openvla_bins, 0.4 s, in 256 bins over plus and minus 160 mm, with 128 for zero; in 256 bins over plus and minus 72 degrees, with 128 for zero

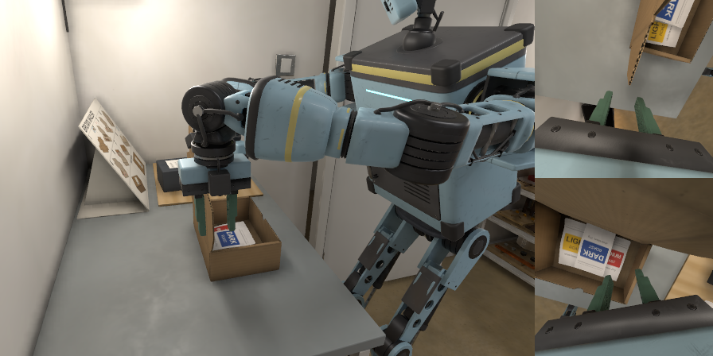R -117 14 905, -16 94 31, -79 -31 54, 40. L -88 83 606, -2 92 38, 94 -11 31, 40. Base. Camera 1301, 5 -92 -38

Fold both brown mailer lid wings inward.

111 86 180 135 89 107 92 128 128 128 128 128 128 93 128 128 128
